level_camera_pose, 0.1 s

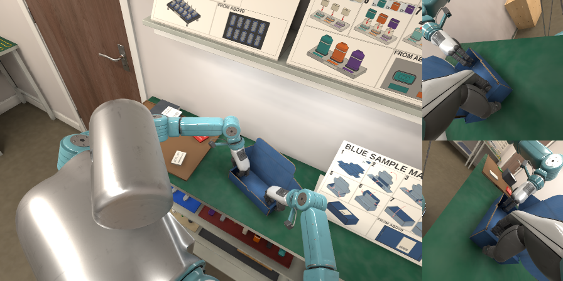R 265 884 459, 8 99 7, -60 -1 80, 16, tips 15 31 124, 20 60 124, 4 62 124. L 141 891 620, -3 98 22, -59 -19 78, 4, tips 16 -38 123, 21 -58 124, 4 -57 123. Base. Camera 1741, 3 75 66, 100 -3 0
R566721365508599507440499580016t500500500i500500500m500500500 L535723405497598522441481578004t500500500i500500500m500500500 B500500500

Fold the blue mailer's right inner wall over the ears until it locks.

R566722365509599506440500580001t504532486i500484494m500490496 L535723405497598522441480578000t501476489i499509497m501509495
